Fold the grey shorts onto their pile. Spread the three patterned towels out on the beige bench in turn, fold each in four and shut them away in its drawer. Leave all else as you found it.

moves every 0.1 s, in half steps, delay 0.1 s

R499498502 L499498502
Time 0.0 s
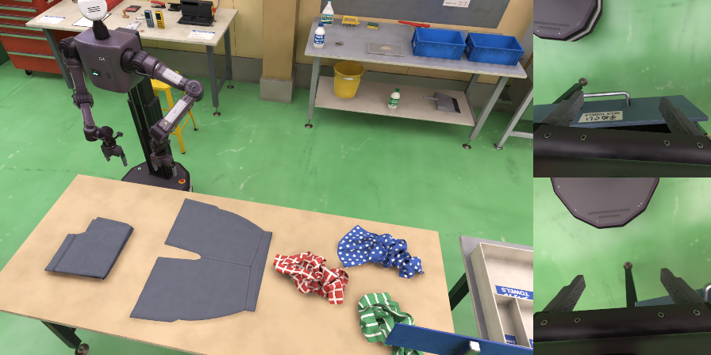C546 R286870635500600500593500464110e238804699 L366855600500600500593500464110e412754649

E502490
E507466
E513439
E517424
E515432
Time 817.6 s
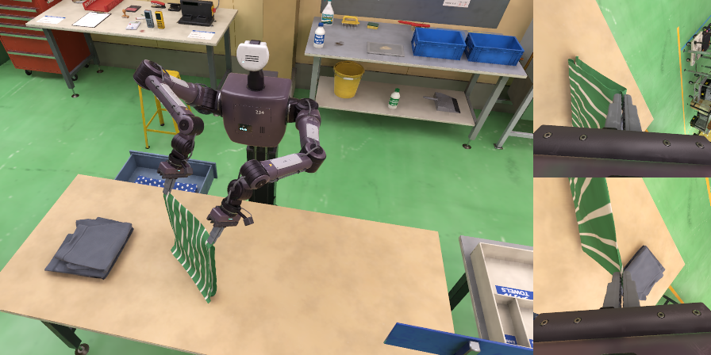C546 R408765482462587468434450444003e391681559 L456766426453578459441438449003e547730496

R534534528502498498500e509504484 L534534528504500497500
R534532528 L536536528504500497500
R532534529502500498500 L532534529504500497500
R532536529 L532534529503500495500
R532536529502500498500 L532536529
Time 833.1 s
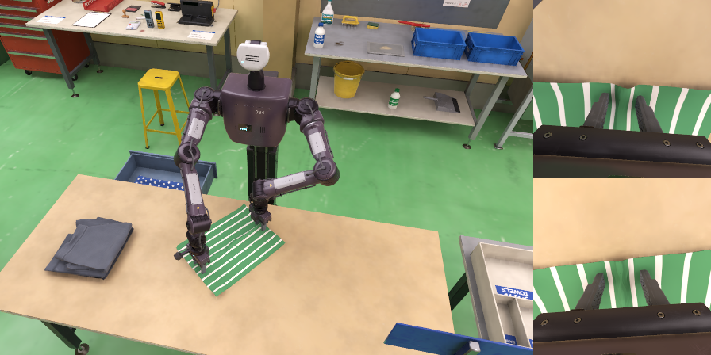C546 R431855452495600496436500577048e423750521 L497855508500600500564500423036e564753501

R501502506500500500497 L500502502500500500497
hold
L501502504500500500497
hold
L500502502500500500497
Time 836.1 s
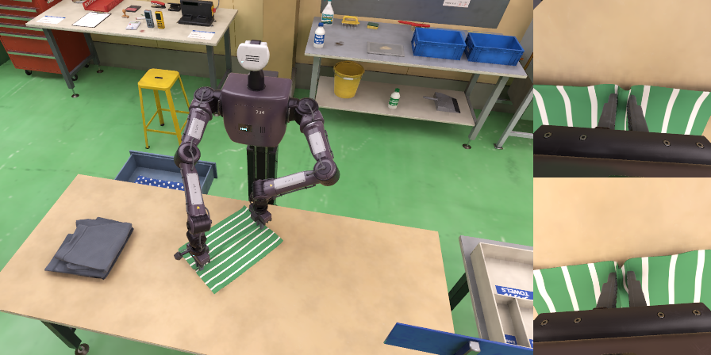C546 R431855453495600496436500577014e423750521 L497855508500600500564500423015e564753502

hold
R501502504500500500497
hold
R499502506498500500497
hold
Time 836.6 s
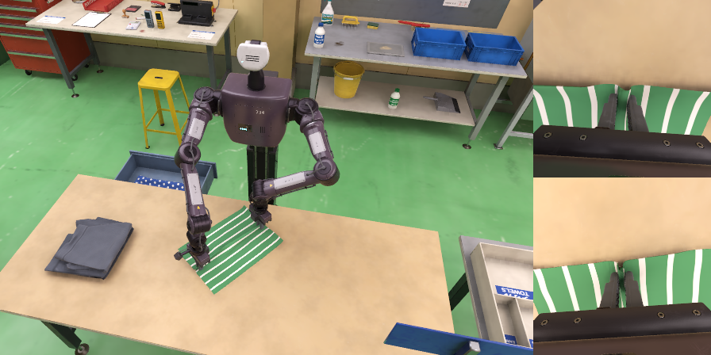C546 R431855453494600496436500577005e423750521 L497855508500600500564500423015e564753502

hold
hold
L500502502500500500493
R501502504502500500490 L500502502500500500493
L500502502500500500493
hold
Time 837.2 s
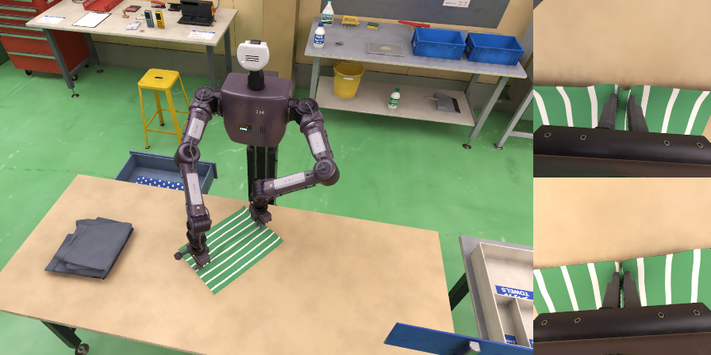C546 R431855452495600496436500577004e423750521 L497855508500600500564500423012e564753502

R499502506 L500502502500500500494
L500502502500500500494
L500502502500500500494
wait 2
R499486506 L501486504
R499470506 L501468504
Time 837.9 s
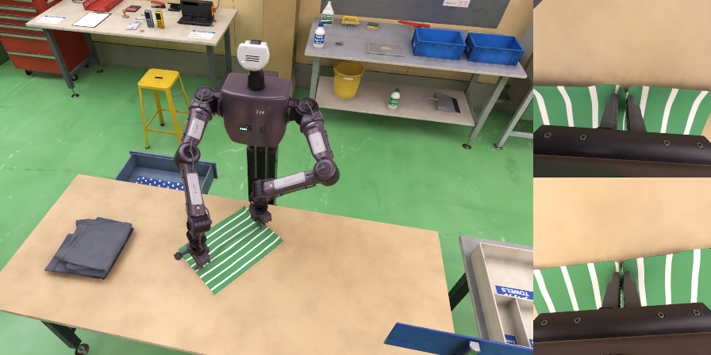C546 R431855452495600496436500577004e423750521 L497855508500600500564500423011e564753502

R499460504 L500460502
R499458506 L500460502
R499458506 L501460504
R501460504 L500460502
R499462504 L500462502e497468493
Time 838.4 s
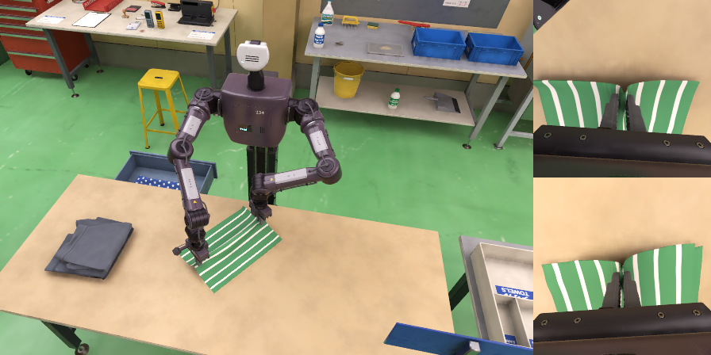C546 R431845453495600496436500577004e416744521 L497845508500600500564500423011e566749501

R499464504 L500464502e490456490
R498476502 L500478502e495470493
R501492504
hold
L500498502
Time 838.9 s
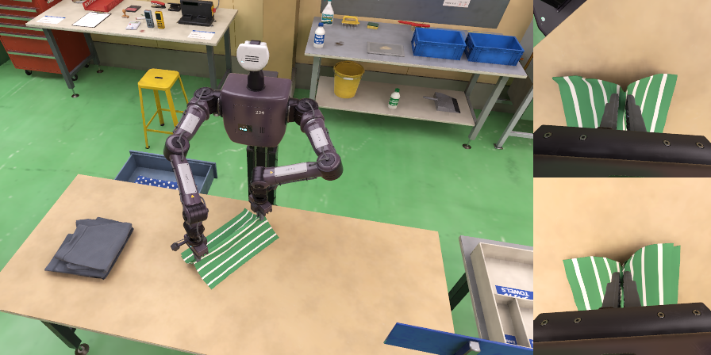C546 R431838453495600496436500577004e414740521 L497838508500600500564500423011e565742499

hold
hold
R497498507
hold
hold
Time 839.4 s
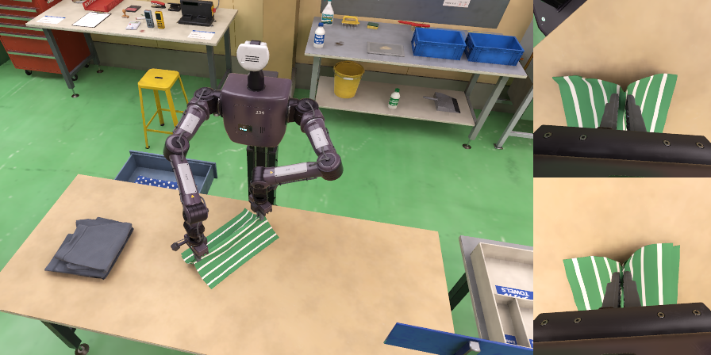C546 R431838453495600496436500577004e413740521 L497838508500600500564500423011e565742499

hold
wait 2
R498474509500504500500 L502476500500504500500e497472496
R496450511500508500500 L504452497500508500500e503452495
R492442512500508498500 L507444497500508500500e506452499
R493448516500508498500 L509448496500508500500
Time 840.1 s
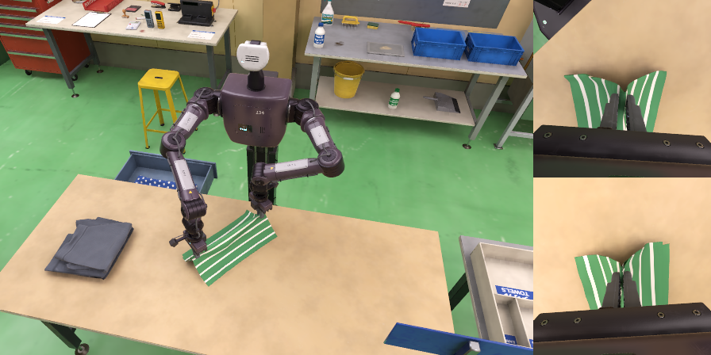C546 R430832454495600496439500579004e411736522 L498832507500600500561501421011e565737499

R493452516502508498500 L511452492500508500500
R493456518502508500500e486468503 L512458488500510500500e509450504
R494460522500514498500e483462509 L515462485498514500500e509446506
R493462526500522498500e478464512 L517462483498520498500e512454508
R490464532500524498500e475470517 L521464480498524498500e514456510
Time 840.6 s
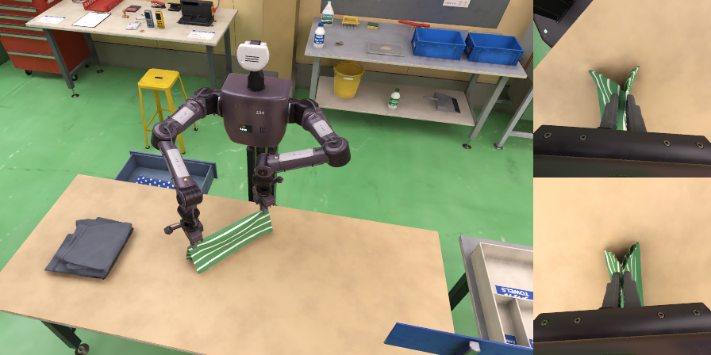C546 R428818459496600496450502587004e402725526 L502819503500600499550500413011e570722501

R491466536499524496500e469476520 L525464473496524499500e523460514
R491470540497524496500e466478525 L527468470496524501500e527476515
R496472542498524498500e470476524 L527472470496524501500e527484515
R498476543500524498500e472482524 L527478469496522499500e521486512
R500482545499524496500e472492524 L525482469496522499500e518490511
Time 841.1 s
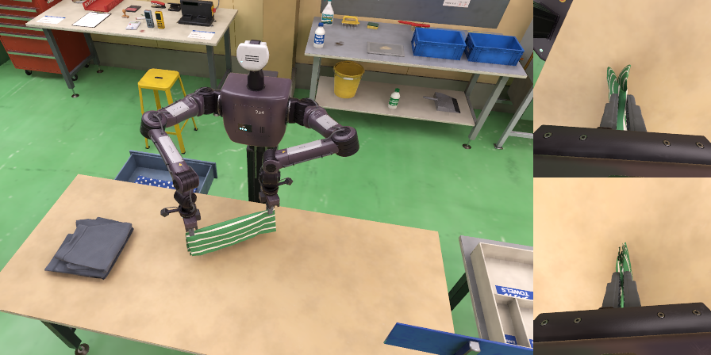C546 R426811468498600495469504595004e393719532 L508811496499600496531497405011e576715504

R502486542497524496500e474490523 L520486468496526499500e516494509
R504488542496526499500e480484522 L519490470494526499500e512492508
R507490546494528499500e476490525 L517490470494526499500
R511492547494526499500e478498523 L514490469494526499500
R511492549496526499500 L514492467493526497500
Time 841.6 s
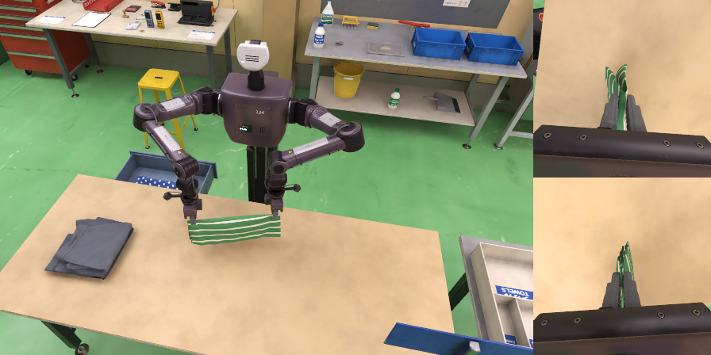C546 R428808481498600490496510599004e383716542 L514808485498600492504492400011e582712508

R512494551496528499500 L514494467491528498500
R514496552493528497500 L510496468492528500500
R516496550493524497500 L509496470494524499500
R510496531498516498500 L507498482498514498500
R504500511
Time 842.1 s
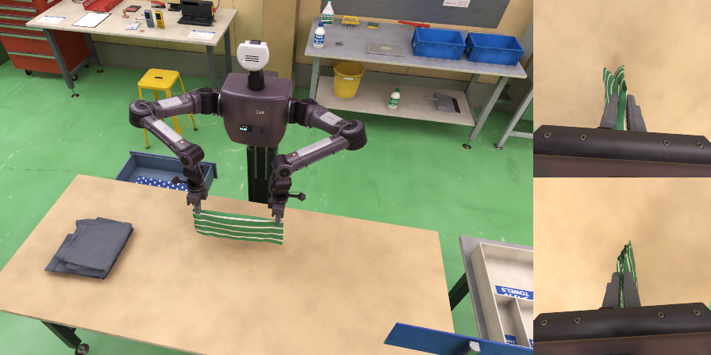C546 R431807493497599486518514597004e378717547 L516807477497599487482487403011e583712509

L500500500
hold
hold
hold
L501496506
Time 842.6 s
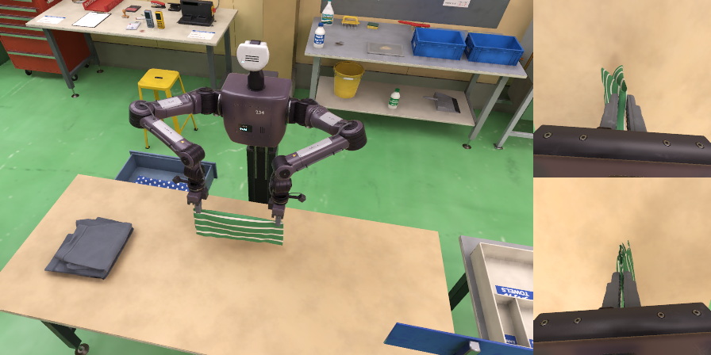C546 R431807493497599487518514597004e379717547 L516807477498599487482487403011e583712509

hold
hold
hold
hold
hold
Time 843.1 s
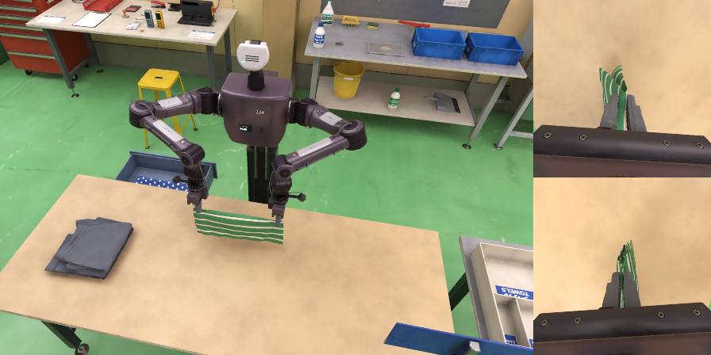C546 R431807493497599487518514597004e379717547 L516807477498599487482487403011e583711509

hold
hold
hold
hold
hold
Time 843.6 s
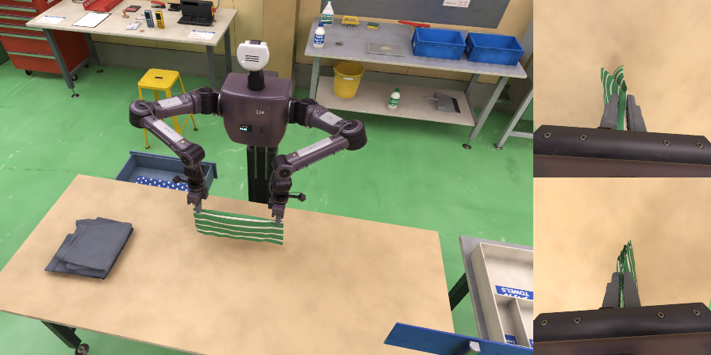C546 R431807493497599487518514597004e379717547 L516807477498599487482487403011e583711509

hold
hold
hold
hold
hold
hold
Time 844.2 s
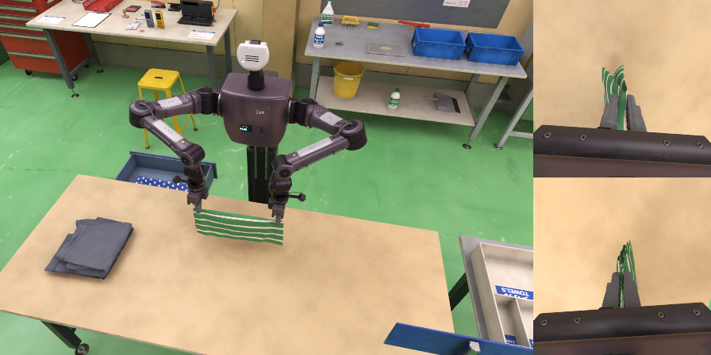C546 R431807493497599487518514597004e379717547 L516807477498599487482487403011e583711509

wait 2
B498496500
B494491500
R497498505 B490485499
B487479499
L495496507 B484473499
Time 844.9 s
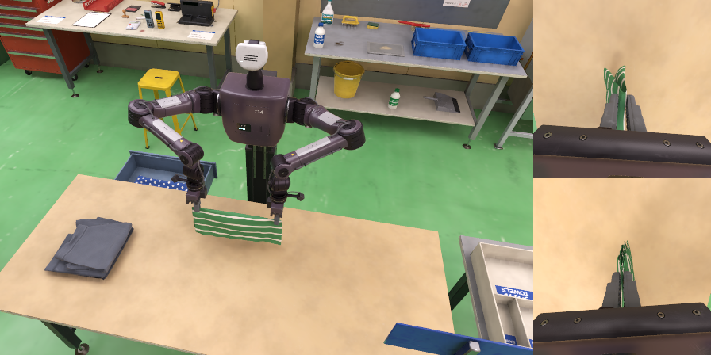C546 R429807496497599487518513597004e375717550 L514807479497599487482487402011e580711512

B481468499
B478464498
B476460498
B473455498
B471451499
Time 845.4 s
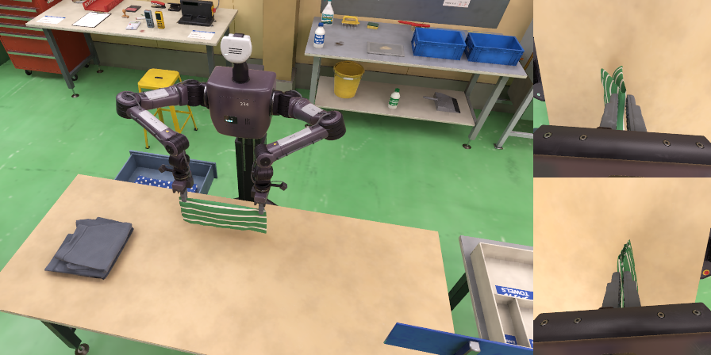C546 R409807513497599487519514597004e354717569 L495807496497599487481487403011e559711529

B469449498
B467446498
B466443498
B465441498
B463440497
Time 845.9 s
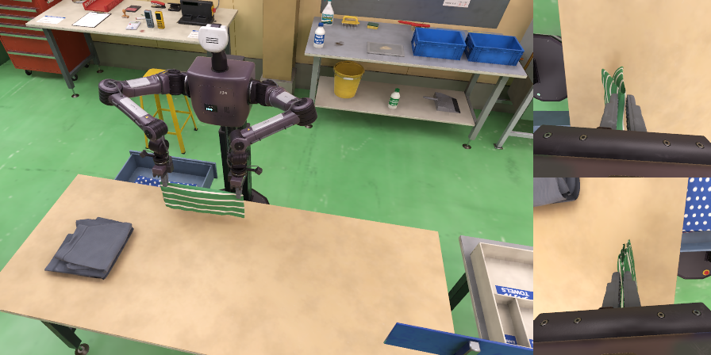C546 R386807534497599487520514597004e333717589 L471807517497599487481487403011e538711548

B463440497
B463439498
B463439498
B464441498
B466443497
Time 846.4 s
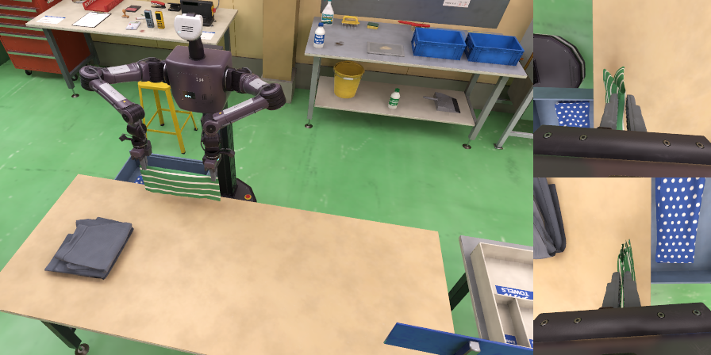C546 R352807565497599487521514597004e298717622 L437807547497599487480487403011e502712579

B466444497
B468446498
B470450499
B472453498
B473457498
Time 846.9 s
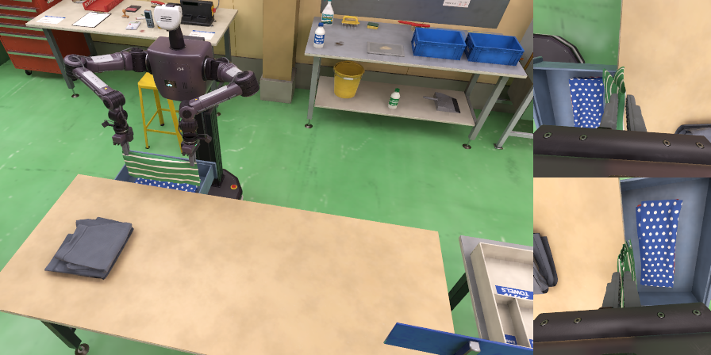C546 R328807587497599487521514597004e277717642 L413807568497599487479487403011e481712597

B476461499
B479466499
B483471499
B486476499
B489481499
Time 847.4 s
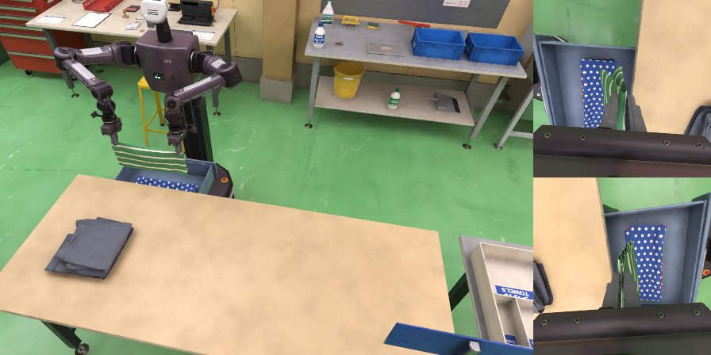C546 R309807605497599487522514597004e258717661 L393807586497599487478487403011e461712616

B492487499
B495493500
hold
hold
hold
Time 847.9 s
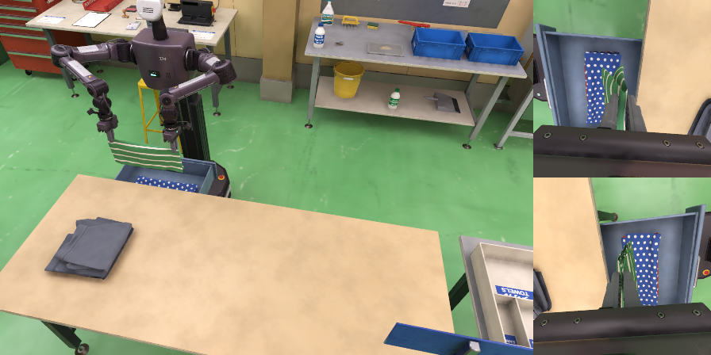C546 R305807609497599487522514597004e254717665 L389807590497599487478487403011e458712619

hold
hold
hold
hold
hold
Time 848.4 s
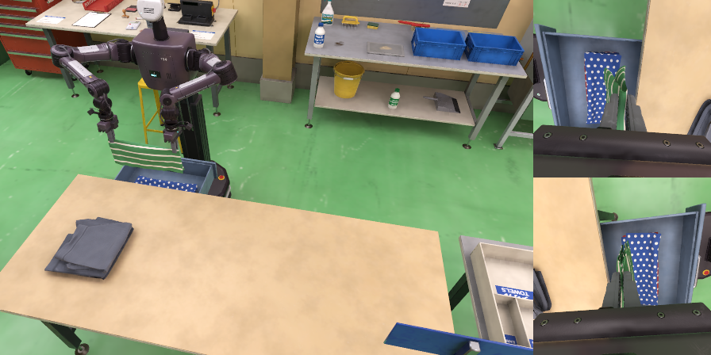C546 R305807609497599487522514597004e254717665 L390807590497599487478487403011e458711619

hold
hold
hold
hold
hold
